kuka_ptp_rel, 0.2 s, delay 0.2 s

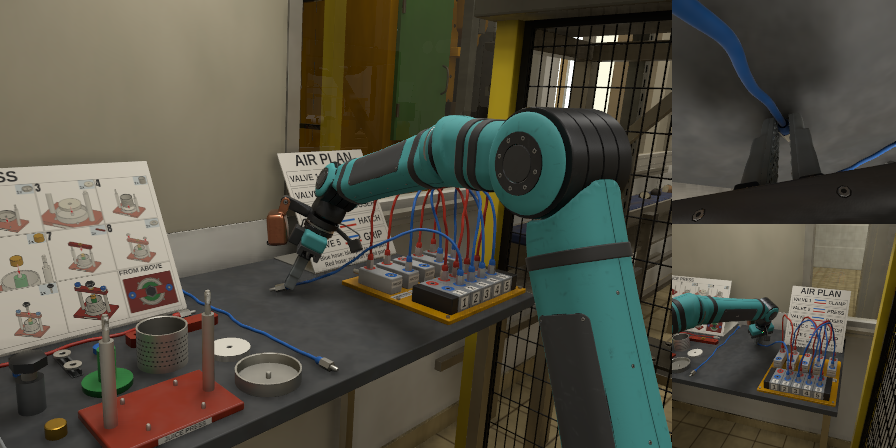R joints 25 17 89 26 65 -76, 819 -263 25, 32 28 -91, -66 75 0, 11. Base. Camera 70 540 402, 60 -76 -22, -78 -63 4

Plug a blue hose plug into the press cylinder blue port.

PTP_REL {A1 -0.77, A2 -0.02, A3 -3.71, A4 -7.09, A5 5.29, A6 4.99}
GRIP(0.5)
